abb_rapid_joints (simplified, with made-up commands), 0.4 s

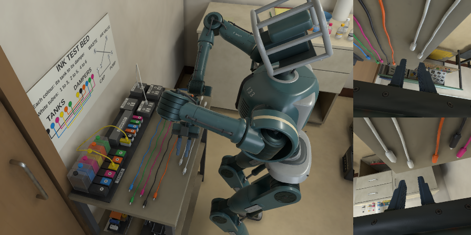R joints 107 25 -132 119 87 -98 0, 350 -255 56, 0 -71 -70, 100 0 0, 25. L joints 108 3 -129 109 102 -94 4, 345 152 56, -1 71 -70, -100 -1 0, 25. Torso joints 359. Base. Camera 142 836 986, 22 -67 -71, -96 -28 -3
T_ROB_R: MoveAbsJ [107.1,24.7,-131.9,119.4,87.4,-97.9,-0.4], v10, fine, tool0;
T_ROB_R: g_MoveTo 24.7;
T_ROB_L: MoveAbsJ [108.0,3.5,-129.4,108.5,102.4,-94.2,4.5], v10, fine, tool0;
T_ROB_L: g_MoveTo 24.7;
Set_torso [358.6];
Set_base [0.0,0.0,0.0];

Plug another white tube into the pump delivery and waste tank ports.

T_ROB_R: MoveAbsJ [103.4,23.5,-133.3,117.1,84.3,-96.2,0.2], v80, fine, tool0;
T_ROB_R: g_MoveTo 16.8;
T_ROB_L: MoveAbsJ [104.3,2.3,-131.4,105.7,99.8,-92.7,4.7], v80, fine, tool0;
T_ROB_L: g_MoveTo 18.6;
Set_base [-0.2,0.1,0.0];
